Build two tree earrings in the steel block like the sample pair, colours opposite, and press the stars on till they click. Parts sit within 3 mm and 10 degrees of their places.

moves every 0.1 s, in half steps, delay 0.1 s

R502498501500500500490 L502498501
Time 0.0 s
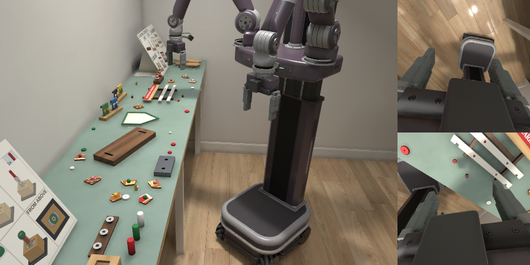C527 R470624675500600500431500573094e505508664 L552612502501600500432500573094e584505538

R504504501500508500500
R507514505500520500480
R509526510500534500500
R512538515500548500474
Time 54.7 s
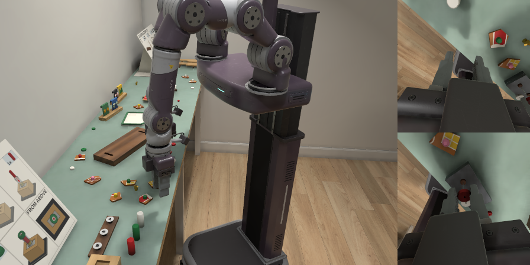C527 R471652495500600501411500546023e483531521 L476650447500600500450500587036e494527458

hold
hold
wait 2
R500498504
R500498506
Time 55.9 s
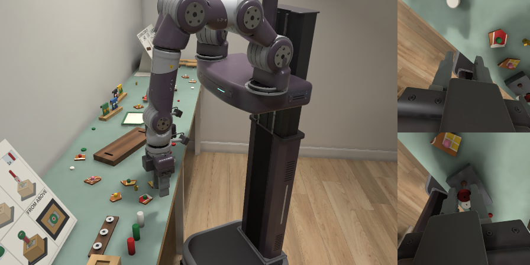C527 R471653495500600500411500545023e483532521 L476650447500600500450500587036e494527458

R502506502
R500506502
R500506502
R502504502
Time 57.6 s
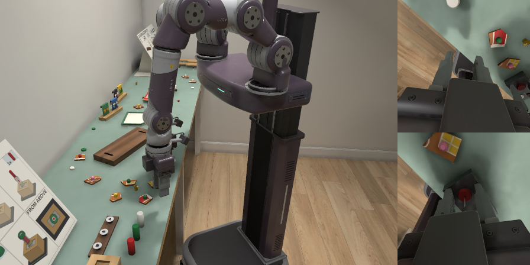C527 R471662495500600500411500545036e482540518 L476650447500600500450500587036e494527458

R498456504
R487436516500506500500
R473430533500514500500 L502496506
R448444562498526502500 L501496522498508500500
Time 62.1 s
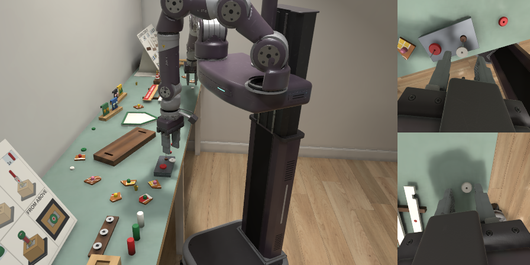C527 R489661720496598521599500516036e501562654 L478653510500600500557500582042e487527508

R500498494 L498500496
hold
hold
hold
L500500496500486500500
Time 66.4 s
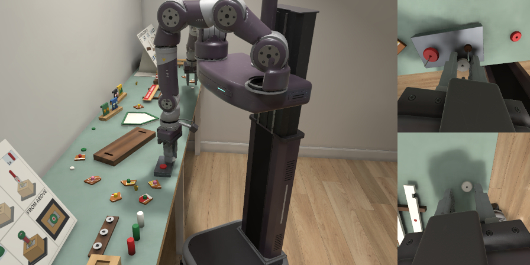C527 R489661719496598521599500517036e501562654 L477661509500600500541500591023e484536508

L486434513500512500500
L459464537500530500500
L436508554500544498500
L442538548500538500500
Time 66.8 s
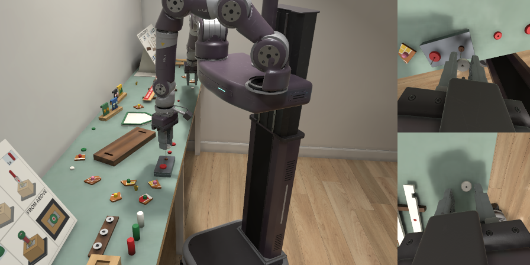C527 R489661719496598521599500516036e501562654 L471652515500600500555500583023e487527510

L463552531502522502500
L484546511502510502500
L496532502
L502516498
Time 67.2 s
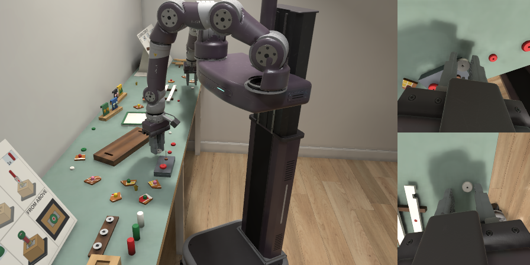C527 R488661719496598521599500517036e501562654 L463662521500600500567500574023e484538514

hold
hold
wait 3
L500500498
L496504498
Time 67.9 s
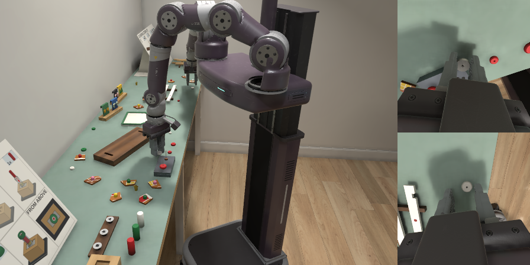C527 R489661719496598521599500517036e501562654 L464663521500600500567500574023e483540515

L496506500
L498504500
L500504498
L500506498
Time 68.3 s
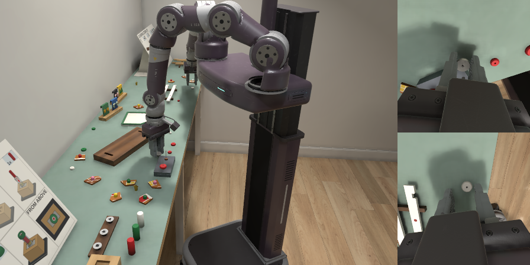C527 R489661719496598521599500517036e501562654 L463664521500600500567500574023e483541515

L500508498
L500508498
L502508496
L502508496
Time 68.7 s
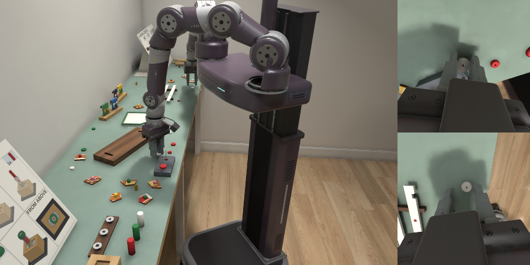C527 R489661719496598521599500517036e501562654 L463665522500600500567500574022e482542515

L504508494
L504508494
hold
hold
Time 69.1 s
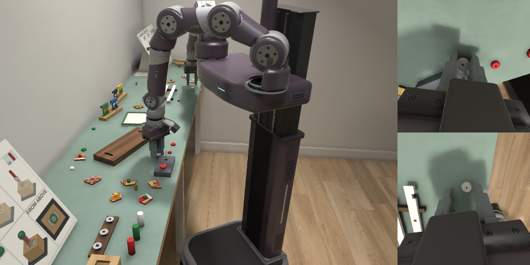C527 R489662719496598521599500516036e501562654 L463666522500600500567500574022e482543515

hold
L504502494500500500506
hold
hold
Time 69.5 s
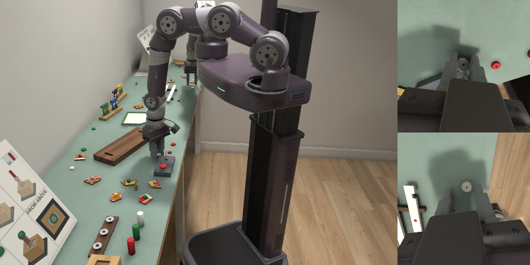C527 R489661719496598521599500517036e501562654 L463667521499600500567500574022e482543515

hold
hold
L502502494
hold
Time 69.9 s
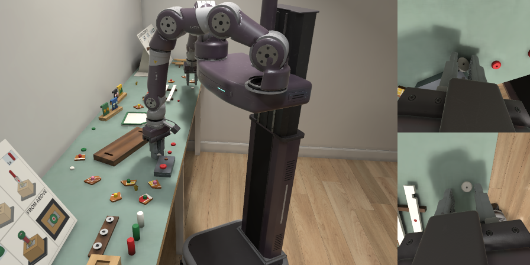C527 R489661719496598521599500517036e501562654 L463667521499600500567500574022e482543515

hold
L502500496500500500506
hold
hold
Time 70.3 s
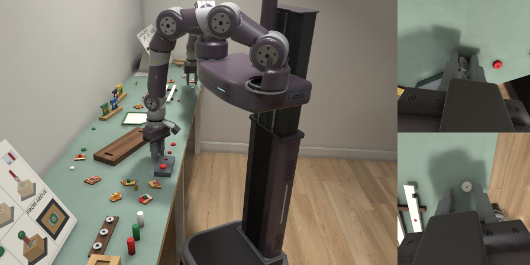C527 R489661719496598521599500517036e501562654 L463667521500600500567500574020e482543514

L500498498500500500506
hold
hold
hold
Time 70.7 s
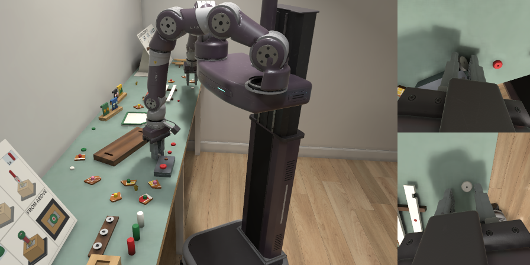C527 R489661719496598521599500517036e501562654 L463667521500600500567500574019e482543514

L500500500
L500502500
L500502502
L500502504500502500500
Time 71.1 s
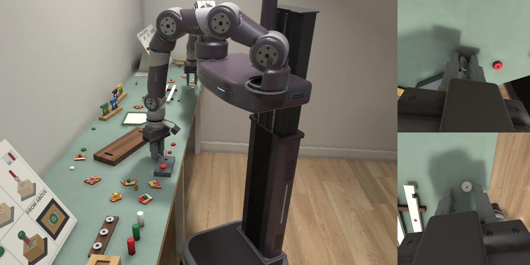C527 R489661719496598521599500517036e501562654 L463667521500600500567500574019e482544515

L500502504500502500497
L500500504
L500498502500502500497
hold
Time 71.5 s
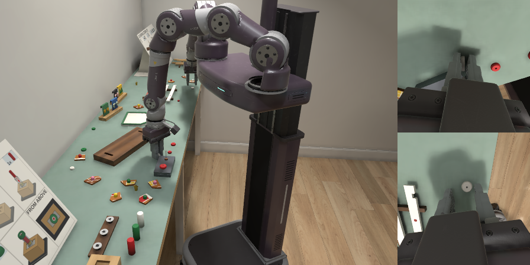C527 R489661719496598521599500517036e501562654 L463668522500600500568500574009e482544516

L500498498500500500497
hold
hold
L500496502492500508500
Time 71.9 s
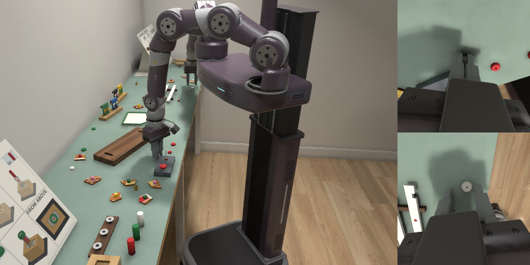C527 R489661719496598521599500517036e501562654 L463668522500600500568500573007e482544516

L500494506483500515500
L500496508481500517500
L498496506477500521500
L498498504475500523500
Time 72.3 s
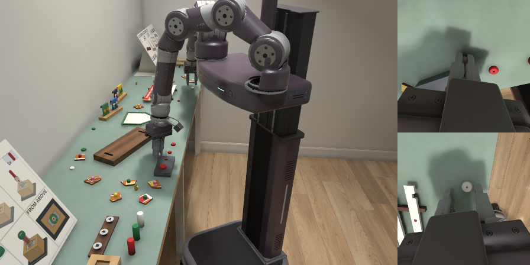C527 R489662719496598521599500516036e501562654 L462667523489599487567517572007e489545520

L500498502475500523500
L502500500475500523500
L502500500475500525500
L502500498481500519507
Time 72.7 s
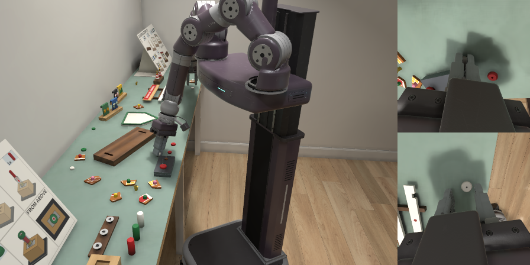C527 R489661719496598521599500517036e501562654 L462667524471591469562542566007e500550526

L502500498492500510500
hold
hold
L502496500
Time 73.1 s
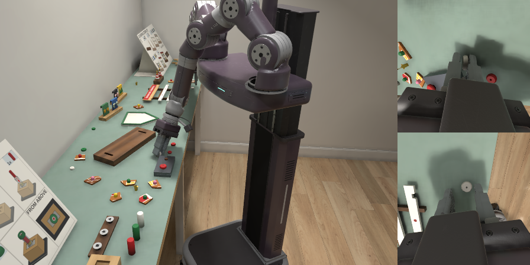C527 R489661719496598521599500517036e501562654 L462667525465586464559551563014e505554529

L506488502
L508480504502500498527
L508474506506500494500
L506480506512500486500
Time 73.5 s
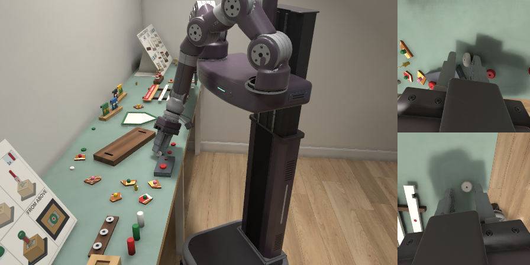C527 R489661719496598521599500517036e501562654 L463664525465587464559550564027e505551529

L504492504521500479500
L502498502525500475500
L498500500527498475500
L496500500527498477500
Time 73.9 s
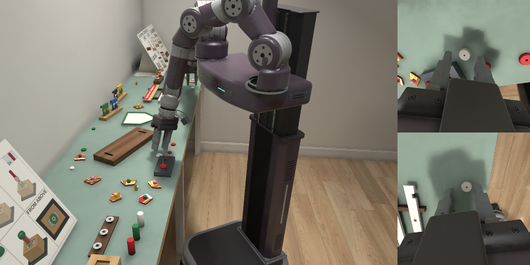C527 R489661719496598521599500517036e501562654 L464662527481596479566528570041e500544526

L496498498525500477500
L496498496521500481500
L496500498514500487500
L496498500510502490500
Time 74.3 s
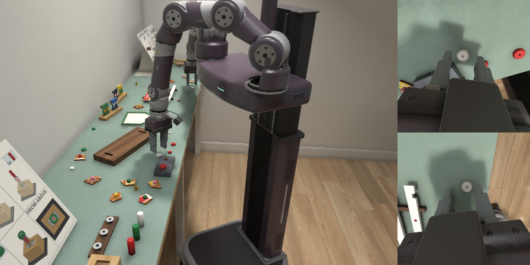C527 R489661719496598521599500517036e501562654 L463662527497600496568505574041e487539521

hold
L500498500502500500500
hold
hold
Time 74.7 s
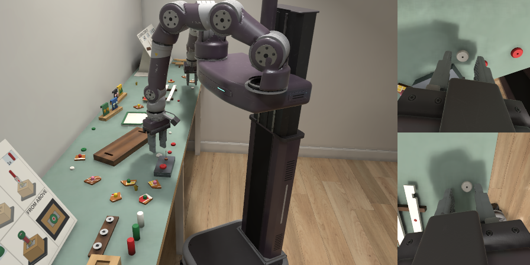C527 R489661719496598521599500517036e501562654 L463662527500600499568501573041e484539519

hold
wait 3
L498504498502486500500
L498510498502470500500
L498516496500458500500
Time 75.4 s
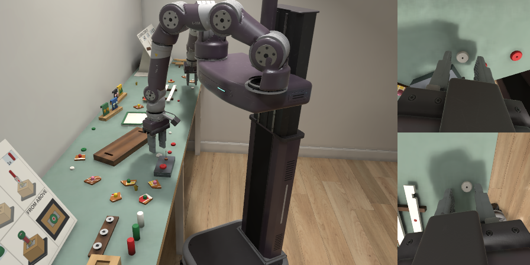C527 R489661719496598521599500517036e501562654 L463662527500600500565500576041e484540519

L498520496500454500500
L498522496500468500500
L500522496500486500500
L500516498
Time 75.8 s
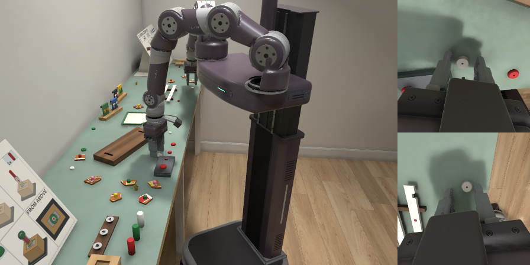C527 R489661719496598521599500517036e501562654 L462667527500600499539500592041e483544518

L500508498502500500460
hold
hold
L502500500
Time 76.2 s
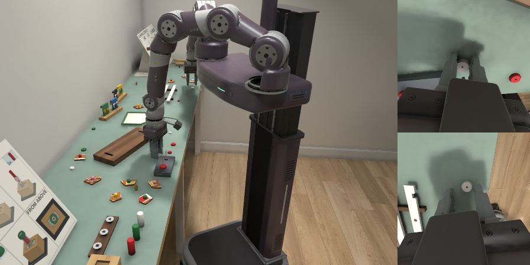C527 R489661719496598521599500517036e501562654 L462669526500600500538500592024e483546518

L502498500
L502484498
L500464498
L502442498
L504422494500498500500
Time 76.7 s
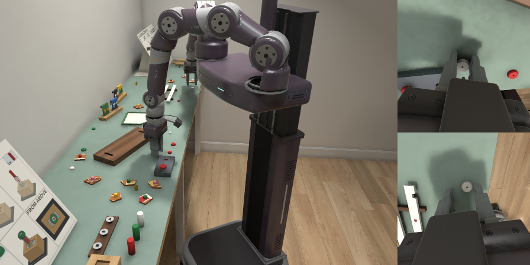C527 R489661719496598521599500517036e501562654 L462665527500600500538500592024e483542518

L506406488500496500500
L515406479500494498500
L528438457498486498500
L538482439498480498500
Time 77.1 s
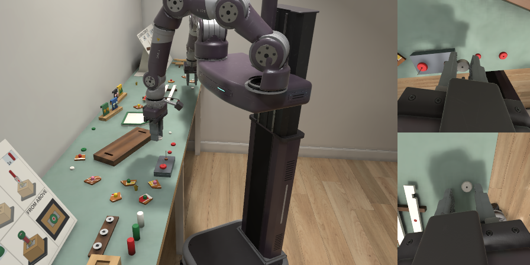C527 R489661719496598521599500517036e501562654 L464646524499600501536500593024e489525515

L532522445500482498500
L521544463500488500500
L511542480500492500500
L506528492
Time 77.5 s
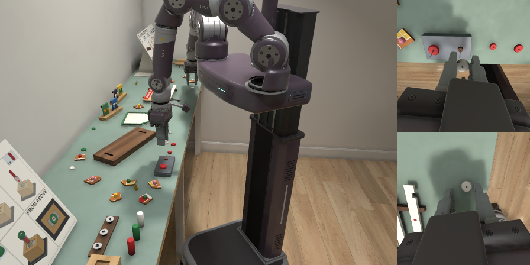C527 R489661719496598521599500517036e501562654 L470649514500600500524500597024e488525509

L504514496
Le490500508
hold
hold
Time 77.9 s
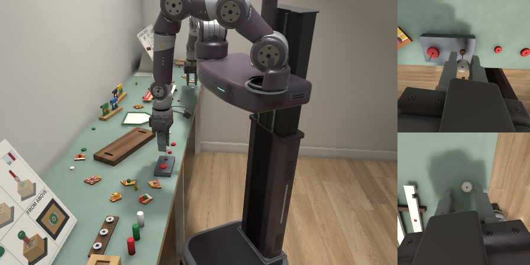C527 R489661719496598521599500517036e501562654 L471653513500600500522500598024e486528508

L500500498
L498502498
L498504498
L498506498
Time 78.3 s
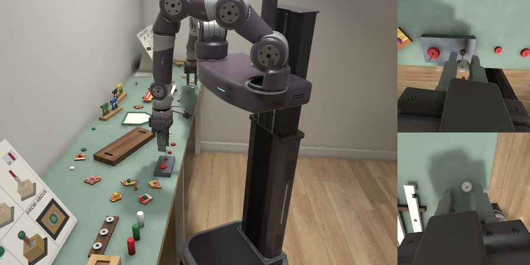C527 R489661719496598521599500517036e501562654 L470653513500600500522500598024e486528508

L500508498
L502508498
L502508498
hold
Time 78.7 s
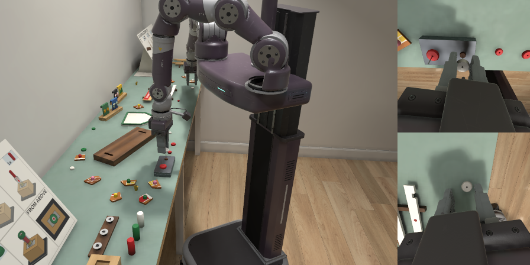C527 R489661719496598521599500517036e501562654 L470655513500600500522500598024e485530508

hold
hold
R502500500
R502502502
R502504504
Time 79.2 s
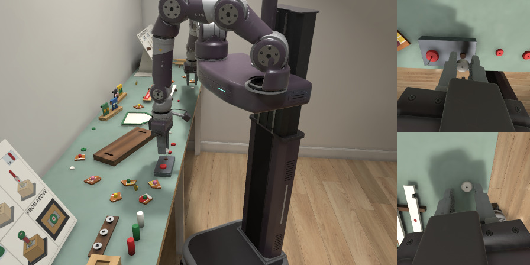C527 R489662719496598521599500517036e501562654 L470656513500600500522500598024e485531508

R504506506
R504506506500502500500
R502504506
R502506504
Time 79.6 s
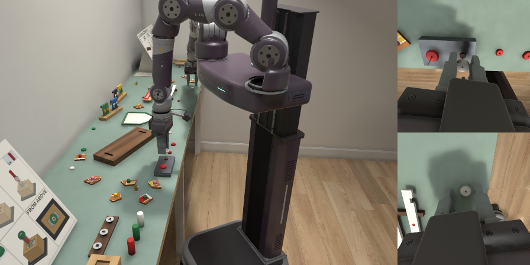C527 R489663721497598520599500516036e501566654 L470656513500600500522500598024e485531508

R504506504
R502506502
R500510498
R500508498
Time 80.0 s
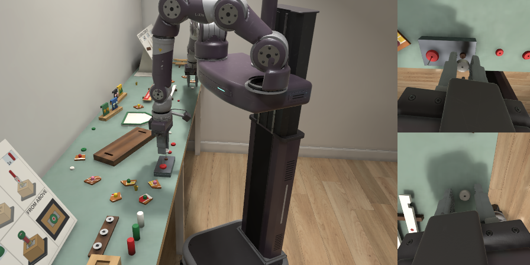C527 R490665722497598520599500516036e501569654 L470656513500600500522500598024e485531508

R502508496
R502504498
R500502498
R500504498
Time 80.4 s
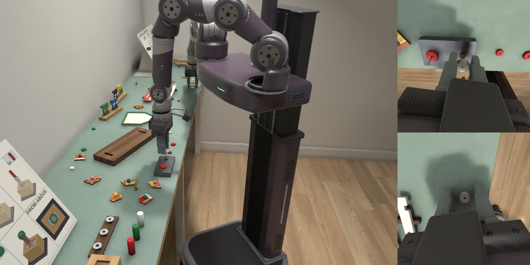C527 R490667722497598520599500516036e501571654 L470656513500600500522500598024e485531508

R500504498
R500498498
hold
hold
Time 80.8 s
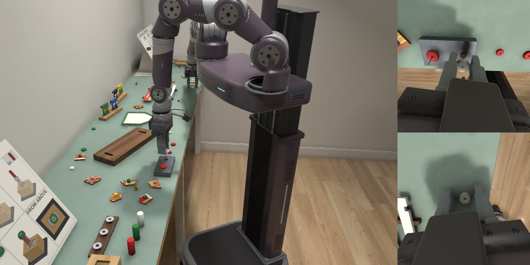C527 R489668722497598521599500516036e501572654 L470656513500600500522499598024e485531508

hold
hold
hold
R502498498500500500464
hold
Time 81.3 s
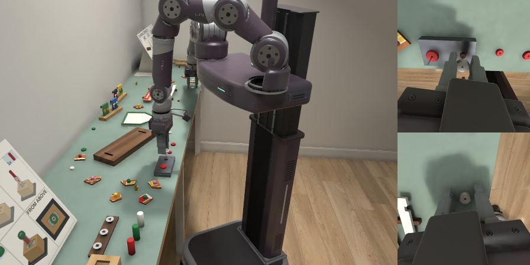C527 R489668722497598520599500516036e501572654 L470656513500600500522500598024e485531508

hold
hold
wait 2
L502522498
L502542498
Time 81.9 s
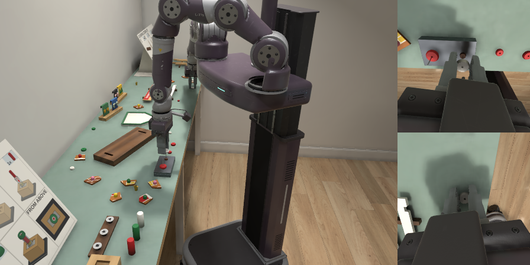C527 R490668723497598520599500516019e501572654 L470656513500600500522500598024e485531508

L500536498
L500518498500500502512
hold
L502500498500500500500
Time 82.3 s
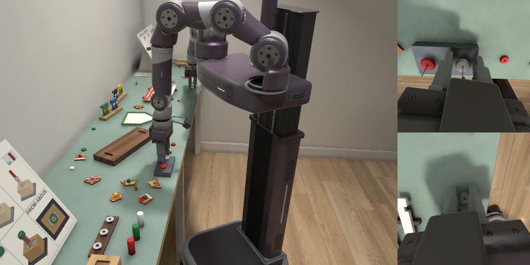C527 R489668722497598520599500516019e501572654 L470663513500600500522500598036e483537509

hold
R500494496 L500496498
R498476496 L500478500
R492456492500498500500 L502456496
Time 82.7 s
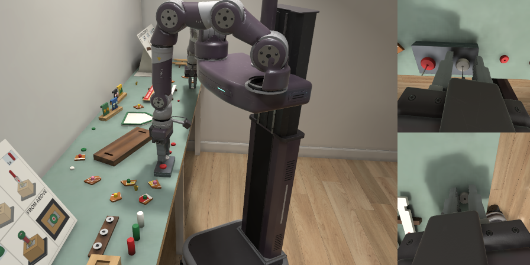C527 R489667722497598520599500516019e501571654 L470663513500600500522500598036e483537509

R471444475500492500500 L507442476500492500500
R446442452500488500500 L512438448500484500500
R424448431500482500500 L519452411500472500500
R411458415498478500500 L526472381500460500500
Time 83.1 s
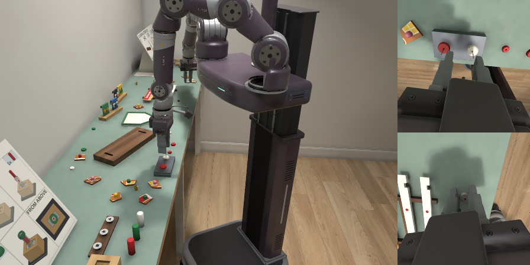C527 R481656716495598521597500522019e497556653 L472650505500600500514500599036e486526504

R409466405498476500500 L529486367500452498500
R412474399498474500500 L531490365500450498500
R416480395498472500500 L533496365500450500500
R422482391498472502500 L531500371500452500500
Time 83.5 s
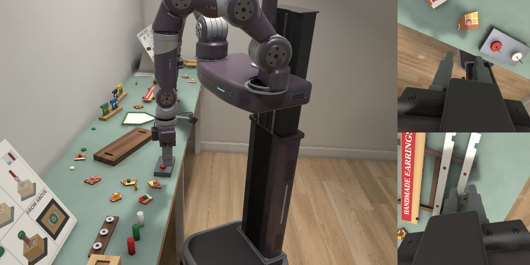C527 R461649695492598520592499540019e486541644 L478646477500600500478500598036e489521482

R428484385498472502500 L528506387500458500500
R434488386498472500500 L525510413498468500500
R438490382498470500500 L516514441498478500500
R444490378498468502500 L509516464498488500500
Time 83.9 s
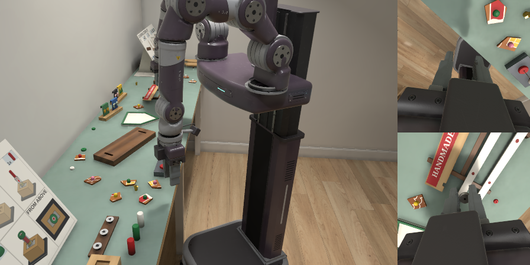C527 R445646669488598518581499559019e475532632 L483648455500600501451500587036e495522462

R450492376498466500500 L505510482498494500500
R457492372498466500500
R463494369498466500500
R467494367498464502500
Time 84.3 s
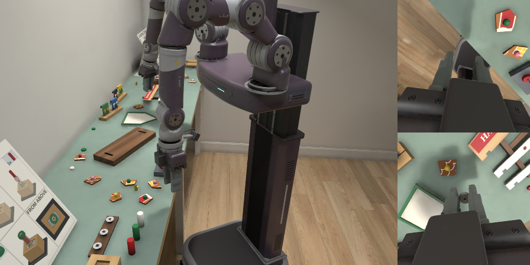C527 R434645642484598514564499577019e467526618 L484650452501600500448500585036e496525459

R473494365500462502500e487492417 Le498500500
R479496361500460500500
R485496357498460500500
R489496356498458500500
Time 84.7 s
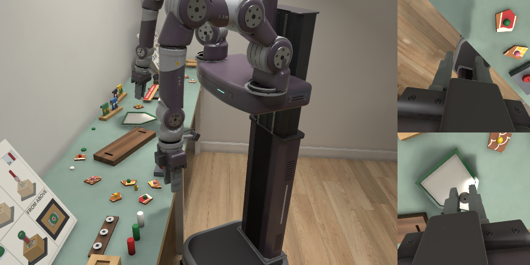C527 R429644614480598508539500592019e464523602 L484650452500600500448501585036e496525459

R497498356500456500500
R503500356500454500500
R511500354498454500500
R517500357498454500500
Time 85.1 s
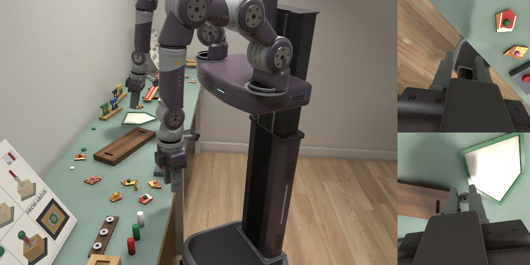C527 R429644584479598502506499600019e461522584 L484650452500600500448501585036e496525459

R525500361498452500500
R531502361498452500500
R539502363498452500500
R545502368498452500500
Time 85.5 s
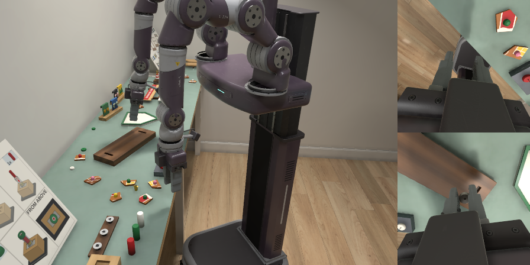C527 R434645554480598494471500596019e463521565 L484650452500600500448501585036e496525459

R553504368498450500500
R559506372498452500500
R564506378498454500500
R572508380498454500500
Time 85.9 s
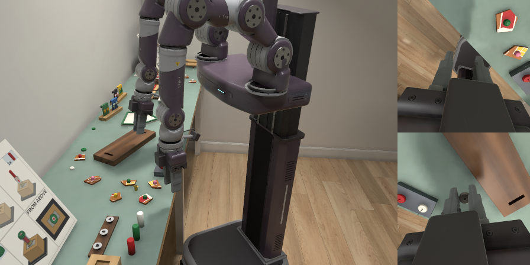C527 R446646526483598488439500579019e470523548 L484650451500600500448500585036e496525459

R578510385498456500500
R582510391498458500500
R575512411500466500500
R567516430500472500500 L502498502
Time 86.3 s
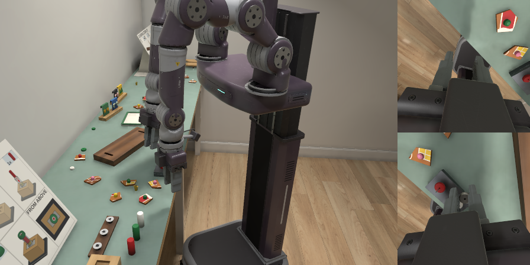C527 R461648503488598483417500556019e480526533 L484650451500600500448500585036e496525459

R548518456500482500500
R529516477498490500500
R514510491
hold
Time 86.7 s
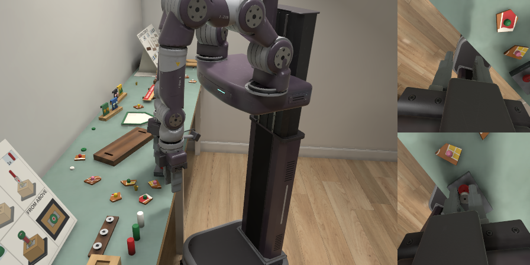C527 R470652494490598482411500546019e486530526 L484650451500600500448500585036e496524459

hold
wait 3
L502498504
R502498504 L502498506
hold
